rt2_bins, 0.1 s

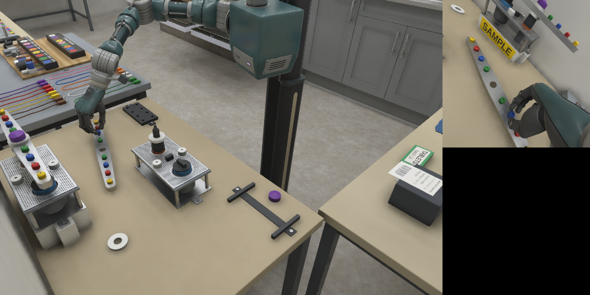R 619 -79 844, -1 0 -100, 89 46 -1, 15, tips 15 32 124, 24 62 126, 6 62 125, -10 40 65, -22 39 59. Base. Camera 666 937 1458, -36 -71 -60, -89 46 -1

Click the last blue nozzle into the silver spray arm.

0 128 128 128 128 128 128 223 128 131 128 128 126 128 128 126 128 128 128 128 128 128 128 128 128 128
